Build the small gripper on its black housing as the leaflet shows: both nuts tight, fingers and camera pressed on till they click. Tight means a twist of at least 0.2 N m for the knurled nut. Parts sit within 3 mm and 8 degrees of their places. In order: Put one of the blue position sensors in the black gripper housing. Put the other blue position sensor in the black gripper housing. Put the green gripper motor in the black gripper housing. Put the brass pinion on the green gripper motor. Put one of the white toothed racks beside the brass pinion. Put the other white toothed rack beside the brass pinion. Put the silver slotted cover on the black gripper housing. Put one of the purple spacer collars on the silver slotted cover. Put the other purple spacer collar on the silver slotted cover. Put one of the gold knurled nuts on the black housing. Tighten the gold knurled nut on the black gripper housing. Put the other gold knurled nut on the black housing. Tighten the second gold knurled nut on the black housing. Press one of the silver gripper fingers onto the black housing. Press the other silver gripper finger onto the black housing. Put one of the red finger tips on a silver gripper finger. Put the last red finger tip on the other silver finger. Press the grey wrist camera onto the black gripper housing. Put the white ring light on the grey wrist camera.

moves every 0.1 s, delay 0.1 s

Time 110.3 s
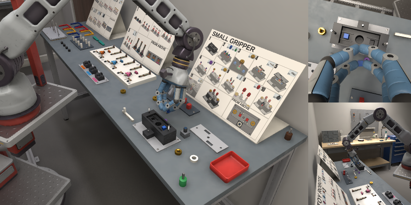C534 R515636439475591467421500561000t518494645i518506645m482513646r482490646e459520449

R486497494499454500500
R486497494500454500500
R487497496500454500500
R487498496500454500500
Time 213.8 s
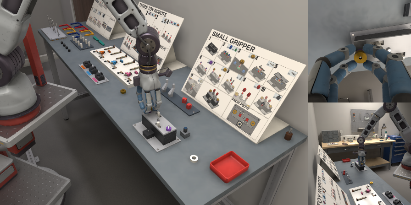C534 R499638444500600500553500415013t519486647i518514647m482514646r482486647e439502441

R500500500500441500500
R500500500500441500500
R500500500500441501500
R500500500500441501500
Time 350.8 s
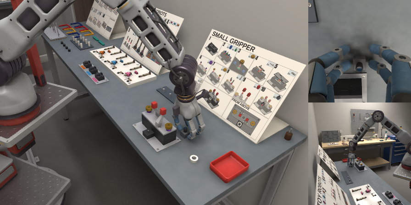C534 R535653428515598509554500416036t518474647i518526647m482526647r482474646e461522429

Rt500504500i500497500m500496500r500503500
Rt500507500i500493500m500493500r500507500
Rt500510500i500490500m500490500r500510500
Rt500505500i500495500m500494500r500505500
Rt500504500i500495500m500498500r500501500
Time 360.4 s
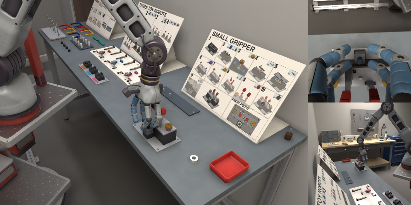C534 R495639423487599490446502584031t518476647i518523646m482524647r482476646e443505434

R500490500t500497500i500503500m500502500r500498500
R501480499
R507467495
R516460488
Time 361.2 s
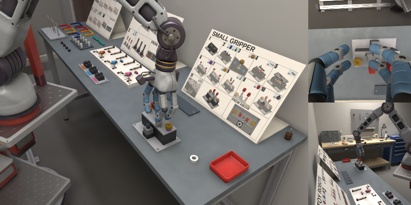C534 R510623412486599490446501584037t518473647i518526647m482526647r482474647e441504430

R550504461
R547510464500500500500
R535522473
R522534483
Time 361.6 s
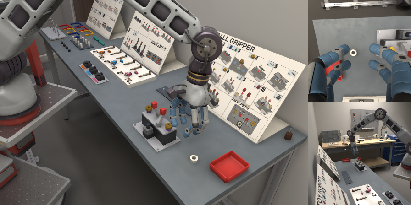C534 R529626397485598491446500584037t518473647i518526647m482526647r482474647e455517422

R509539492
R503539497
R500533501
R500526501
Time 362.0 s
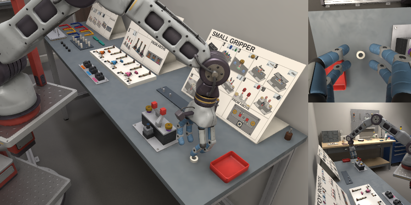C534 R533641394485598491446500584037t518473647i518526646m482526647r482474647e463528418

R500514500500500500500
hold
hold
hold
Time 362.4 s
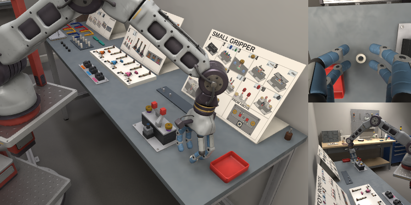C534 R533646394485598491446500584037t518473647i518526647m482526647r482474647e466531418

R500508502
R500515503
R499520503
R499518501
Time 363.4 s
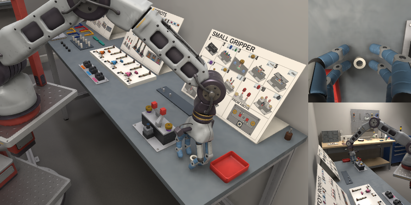C534 R533654395485598491446500584037t518473647i518526646m482526647r482474646e468535418

Rt500506500i500490500m500490500r500510500
Rt500506500i500495500m500495500r500505500
Rt500505500i500495500m500495500r500505500
Rt500503499i500497499m500496499r500503499
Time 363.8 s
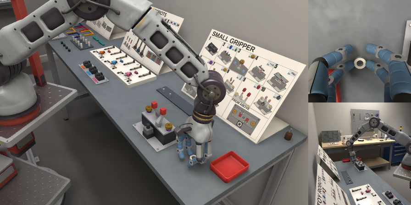C534 R533654395485598491446500584021t518481647i518518647m482519647r482481647e468535418

Rt500504498i500492497m500491497r500508497
Rt500506497i500489496m500487495r500513495
R500500500i500491496
Ri500495498
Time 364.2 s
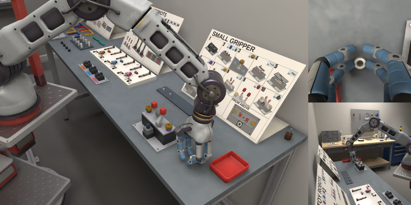C534 R533654395485598491446500584008t518487645i518511644m482518646r482482646e468535418

R500498500
hold
R500494500
R500490500
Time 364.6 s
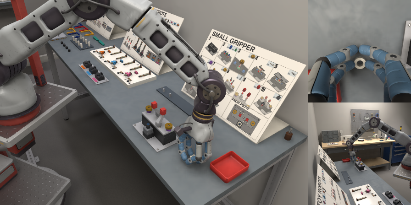C534 R533653395485598491446500584000t518490644i518506642m482518646r482482646e468535418

R500484500
R500484500
R500486500
hold
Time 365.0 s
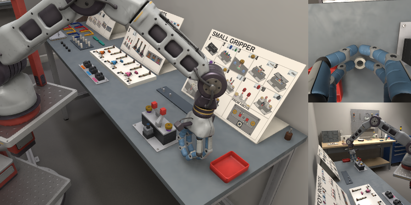C534 R533648395485598491446500584000t518490644i518506642m482518646r482482646e466532418

hold
hold
hold
R500489500
R500476500
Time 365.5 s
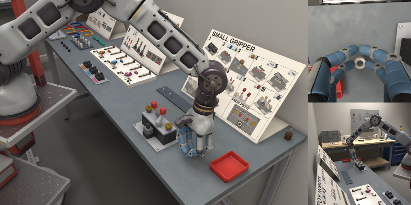C534 R533647395485598491446500584000t518490644i518506642m482518646r482482646e466531418

R499458501
R494448505
R479451516500499500500
R462466528
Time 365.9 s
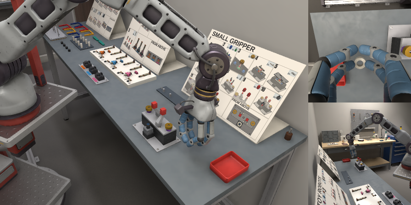C534 R532632395486599491446500584000t518490644i518506642m482518646r482482646e460524420

R450483537
R446494541
R445502541
R448506539
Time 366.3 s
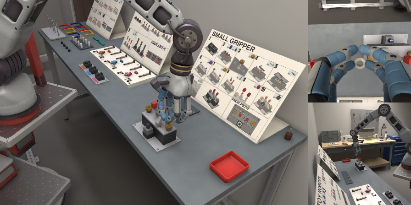C534 R514623409486599490445500584000t518490644i518506642m482518646r482482646e445507428

R459519531
R473530521
R487534510
R495527504
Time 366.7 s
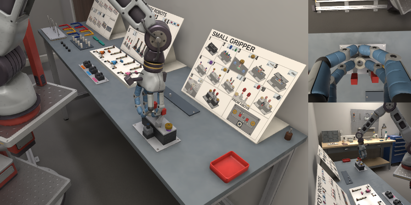C534 R497629422486598490445500584000t518490644i518506642m482518646r482482646e438501433

R500516500500499500500
R500506500
R500501500500500500500
hold
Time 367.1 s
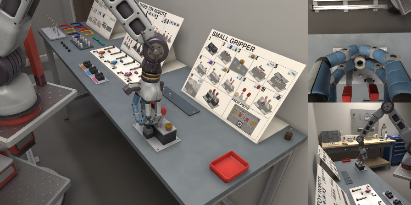C534 R496637423485598490444500583000t518490644i518506642m482518646r482482646e442504434

hold
hold
R500504500
R500507500501500500500
R500509500
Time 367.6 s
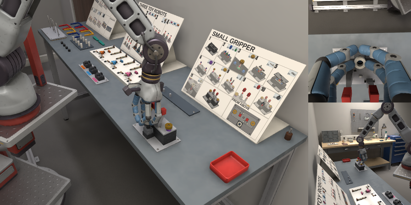C534 R495638423485598490445500583000t518490644i518506642m482518646r482482646e442504433

R500507500
hold
hold
hold
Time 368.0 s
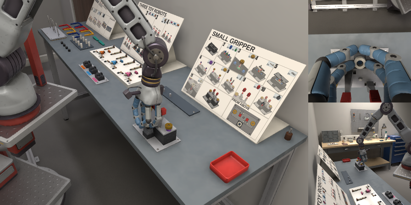C534 R496640423485599491445499583000t518490644i518506642m482518646r482482646e444506433

R500506500
R500511500
R500510500
hold
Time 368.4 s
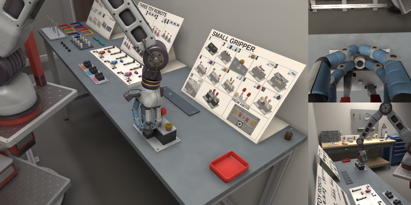C534 R495643423485598491445499583000t518490644i518506642m482518646r482482646e445507433

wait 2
Rt500499500i500502501m500489496r500510496
Rt500494501i500508502m500496498r500504498
Rt500489503i500515504m500503500r500497500
Rt500488503i500515504m500505501r500494501
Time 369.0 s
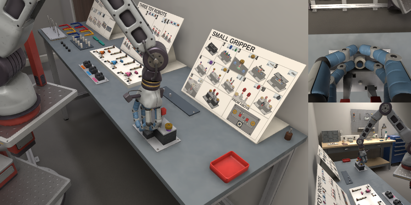C534 R495643423485599491445499583004t518488644i518508643m482518646r482482646e446507433

Rm500505501r500494501
hold
Rt500499500r500499500
hold
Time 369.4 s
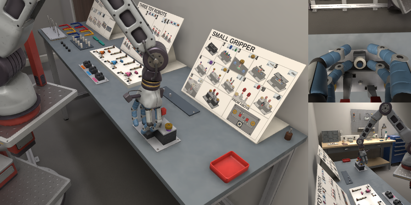C534 R495643423485599491445499583030t518476647i518523647m482523647r482476647e446507433

R500497500
R500491500
R500486500
R501485500
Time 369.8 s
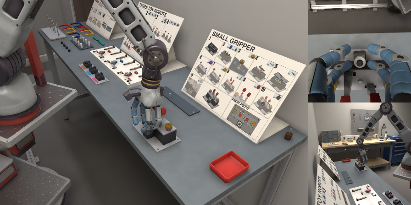C534 R495641423485599491445499583031t518476647i518523647m482524647r482476647e445506433

R500488500
hold
hold
hold
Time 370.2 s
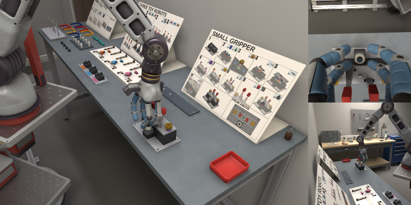C534 R496637423485599491445499583031t518476647i518523647m482524647r482476647e442504433

hold
R500491500t500497500i500504500m500503500r500497500
R500480500t500494500i500507500m500507500r500494500
R500465500t500491500i500510500m500509500r500491500
R500456500t500489500i500511500m500511500r500489500
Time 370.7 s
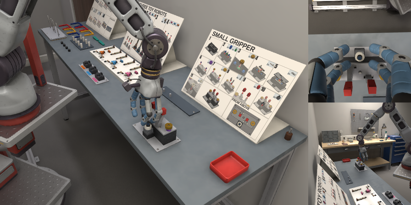C534 R495632423485599491445499583040t518472647i518528647m482528647r482473647e439503433

R500450500t500489500i500511500m500511500r500488500
R500452500t500489500i500512500m500512500r500488500
R500461500t500489500i500512500m500512500r500488500
R500472500t500489500i500512500m500512500r500488500
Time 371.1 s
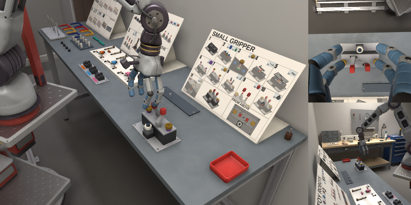C534 R496612423486599491445500583067t518458647i518541647m482541647r482459647e429496434

R500486500t500491500i500510500m500510500r500490500
R500495500
hold
hold
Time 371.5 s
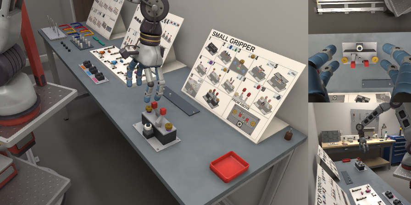C534 R496607423485599491445499583088t518448647i518552647m482552647r482448647e425494435

hold
hold
hold
hold
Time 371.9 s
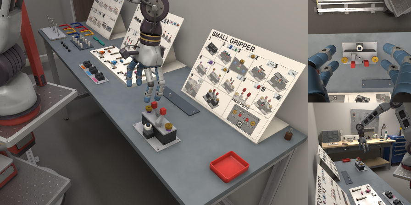C534 R496607423485599491445499583089t518448647i518553647m482553647r482447647e425494435

hold
hold
hold
hold
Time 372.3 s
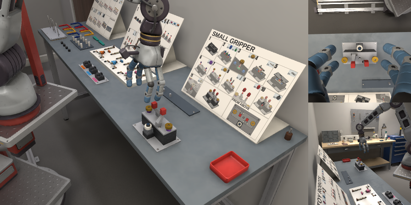C534 R496607423485599491445499583089t518448647i518553647m482553647r482447647e425494435

done
